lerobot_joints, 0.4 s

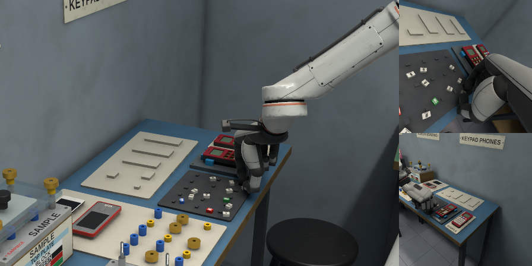R joints -15 2 130 -66 52 91, 528 9 10, 0 0 -100, 62 -79 0, 3, tips 25 49 155, 25 84 156, 9 62 105, -14 57 94, -30 56 84. Torso joints 425. Base. Camera 42 1292 705, 40 -83 -38, -89 -45 5
{"j1.pos": -15.2, "j2.pos": 1.8, "j3.pos": 130.4, "j4.pos": -65.6, "j5.pos": 51.9, "j6.pos": 91.0, "grip.pos": 2, "thumb_x.pos": 24.6, "thumb_y.pos": 48.9, "thumb_z.pos": 155.2, "index_x.pos": 25.4, "index_y.pos": 84.4, "index_z.pos": 156.2, "middle_x.pos": 9.2, "middle_y.pos": 61.7, "middle_z.pos": 105.3, "ring_x.pos": -14.2, "ring_y.pos": 57.3, "ring_z.pos": 93.5, "little_x.pos": -30.2, "little_y.pos": 55.9, "little_z.pos": 84.3, "t1.pos": 425.0, "forward.pos": 0.0, "left.pos": 0.0, "turn_left.pos": 0.0}

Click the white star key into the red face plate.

{"j1.pos": -15.1, "j2.pos": 2.1, "j3.pos": 130.5, "j4.pos": -66.0, "j5.pos": 51.6, "j6.pos": 91.7, "grip.pos": 0, "thumb_x.pos": 24.6, "thumb_y.pos": 53.9, "thumb_z.pos": 154.1, "index_x.pos": 26.5, "index_y.pos": 79.1, "index_z.pos": 156.3, "middle_x.pos": 8.8, "middle_y.pos": 61.9, "middle_z.pos": 105.8, "ring_x.pos": -14.3, "ring_y.pos": 57.4, "ring_z.pos": 93.5, "little_x.pos": -29.8, "little_y.pos": 56.0, "little_z.pos": 83.7, "t1.pos": 425.0, "forward.pos": 0.1, "left.pos": -0.1, "turn_left.pos": 0.0}
